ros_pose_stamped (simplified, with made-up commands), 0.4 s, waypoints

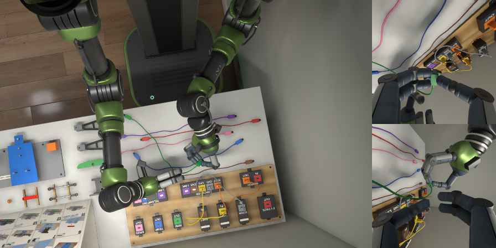R 524 -41 152, -15 96 -25, -9 24 97, 14, tips 0 -16 129, 12 15 131, -12 15 130. L 502 22 116, 57 -23 -79, 69 65 31, 7, tips 0 13 128, 12 -12 131, -12 -12 130. Base. Camera 461 -22 1401, -7 2 -100, 18 98 0
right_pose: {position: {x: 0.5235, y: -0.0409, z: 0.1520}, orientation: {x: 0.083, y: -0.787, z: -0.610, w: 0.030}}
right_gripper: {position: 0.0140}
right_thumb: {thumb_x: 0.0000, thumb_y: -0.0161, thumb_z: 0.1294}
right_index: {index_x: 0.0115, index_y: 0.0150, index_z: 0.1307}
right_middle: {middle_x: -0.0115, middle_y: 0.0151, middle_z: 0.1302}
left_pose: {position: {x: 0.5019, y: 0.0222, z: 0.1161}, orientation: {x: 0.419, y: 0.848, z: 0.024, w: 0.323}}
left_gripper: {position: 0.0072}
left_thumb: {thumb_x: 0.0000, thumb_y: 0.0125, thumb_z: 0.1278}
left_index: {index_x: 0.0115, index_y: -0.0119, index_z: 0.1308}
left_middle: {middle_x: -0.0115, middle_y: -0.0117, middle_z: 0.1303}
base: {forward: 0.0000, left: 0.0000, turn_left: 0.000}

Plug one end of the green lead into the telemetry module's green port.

right_pose: {position: {x: 0.5161, y: -0.0316, z: 0.1403}, orientation: {x: 0.083, y: -0.787, z: -0.610, w: 0.031}}
right_gripper: {position: 0.0142}
right_thumb: {thumb_x: 0.0000, thumb_y: -0.0163, thumb_z: 0.1295}
right_index: {index_x: 0.0115, index_y: 0.0152, index_z: 0.1303}
right_middle: {middle_x: -0.0115, middle_y: 0.0153, middle_z: 0.1303}
left_pose: {position: {x: 0.5014, y: 0.0061, z: 0.1222}, orientation: {x: 0.388, y: 0.843, z: 0.026, w: 0.371}}
left_gripper: {position: 0.0000}
left_thumb: {thumb_x: 0.0000, thumb_y: 0.0045, thumb_z: 0.1231}
left_index: {index_x: 0.0115, index_y: -0.0040, index_z: 0.1265}
left_middle: {middle_x: -0.0115, middle_y: -0.0046, middle_z: 0.1262}
